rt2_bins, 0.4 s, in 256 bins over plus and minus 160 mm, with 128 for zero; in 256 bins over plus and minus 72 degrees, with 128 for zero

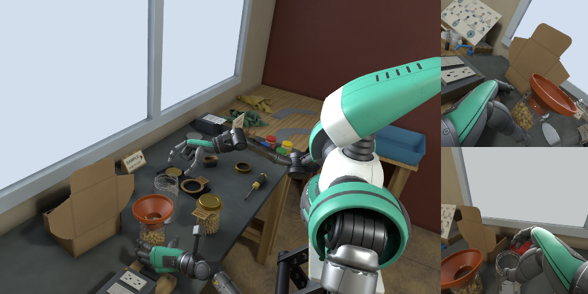R 526 -127 224, 41 57 -71, 91 -26 31, 53, tips 15 12 125, 23 81 126, 6 79 125, -10 40 66, -22 39 59. L 509 94 89, 47 -80 -37, -86 -51 1, 96, tips 15 12 123, 21 -106 124, 4 -106 125, -13 -107 122, -28 -104 102. Base. Camera 232 819 862, 15 -86 -49, -97 -23 11

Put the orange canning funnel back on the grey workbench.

0 95 197 118 92 105 125 174 128 134 128 128 121 128 128 123 128 128 128 127 128 128 128 128 128 128 128 128 128 0 128 128 128 128 128 128 128 128 128 128 128 128 128 128 128 128 128 128
